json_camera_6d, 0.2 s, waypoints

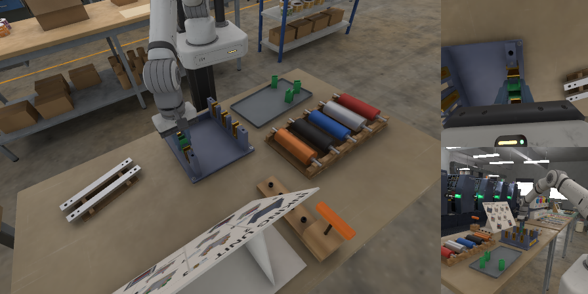R -112 -9 667, 9 67 73, -85 44 -30, 22. Base. Camera 552, -9 -68 -73
{"arm": {"position": [-0.112, -0.009, 0.667], "rotation": [0.519, 0.596, -0.613, -0.850, 0.436, -0.295], "gripper": 0.022}, "base": [0.000, 0.000, 0.000]}

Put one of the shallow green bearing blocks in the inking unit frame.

{"arm": {"position": [-0.110, 0.002, 0.679], "rotation": [0.526, 0.590, -0.612, -0.845, 0.445, -0.297], "gripper": 0.000}, "base": [0.000, 0.000, 0.000]}
